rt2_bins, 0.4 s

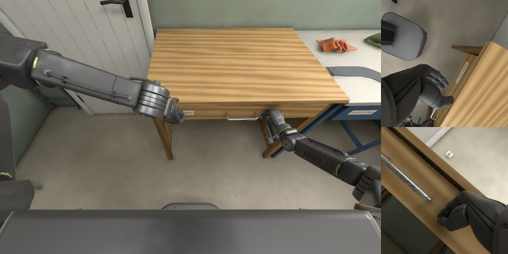R 581 -380 32, 69 14 -71, 69 15 71, 0, tips 13 33 103, 18 41 105, 4 35 102, -10 37 99, -23 44 91. L 466 50 242, 86 -34 -37, 35 -14 93, 25, tips 12 -21 104, 17 -58 105, 3 -58 105, -11 -58 102, -23 -60 92. Base. Head 0 57. Camera 120 0 640, 54 0 -84, 0 -100 0

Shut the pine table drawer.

0 131 128 128 128 128 128 255 128 128 128 128 128 128 128 128 128 128 128 128 128 128 128 128 128 128 128 128 128 177 128 128 128 128 128 128 128 128 128 128 128 128 128 128 128 128 128 128 128 128
